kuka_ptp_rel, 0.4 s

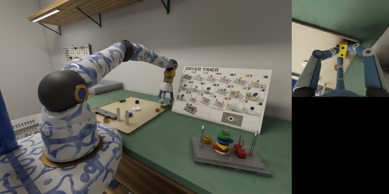R joints -20 66 -50 60 52 80 81, 644 12 25, -9 14 -99, -29 -95 -10, 26, tips 0 -12 146, 24 13 146, -21 11 146. Torso joints 522. Base. Camera -96 -367 320, 79 55 -29, 57 -82 0

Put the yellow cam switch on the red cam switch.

PTP_REL {A1 -2.03, A2 -5.69, A3 -2.89, A4 4.14, A5 -1.77, A6 2.52, A7 -6.04}
GRIP(10.9)
SET_thumb({thumb_x 0.0, thumb_y -1.1, thumb_z 0.6})
SET_index({index_x 1.0, index_y 0.9, index_z 0.8})
SET_middle({middle_x -1.4, middle_y 2.4, middle_z 0.3})
SET_torso({t1 -1.1})
